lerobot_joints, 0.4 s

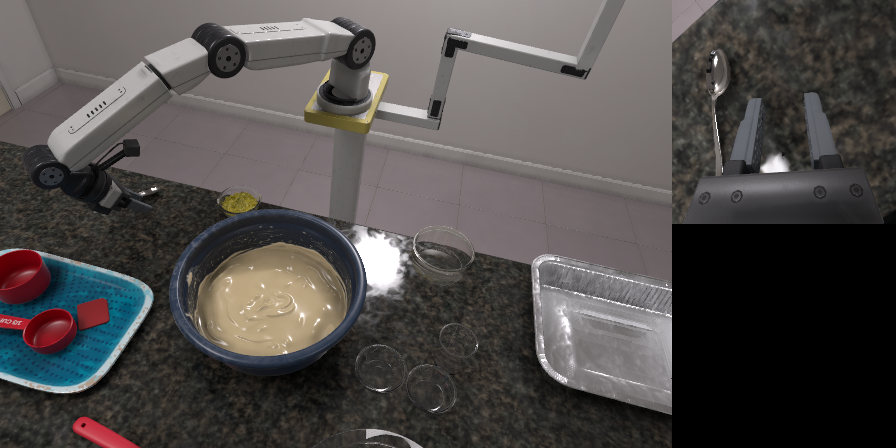R joints 35 75 40 -2 105 -3, 529 -307 45, -53 33 -78, 53 85 0, 30. Camera 1058 203 658, -69 -14 -71, -26 96 6
{"j1.pos": 35.4, "j2.pos": 74.5, "j3.pos": 39.7, "j4.pos": -2.1, "j5.pos": 104.6, "j6.pos": -2.9, "grip.pos": 44}

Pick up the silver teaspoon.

{"j1.pos": 42.4, "j2.pos": 76.1, "j3.pos": 34.6, "j4.pos": -1.4, "j5.pos": 101.7, "j6.pos": -2.5, "grip.pos": 44}
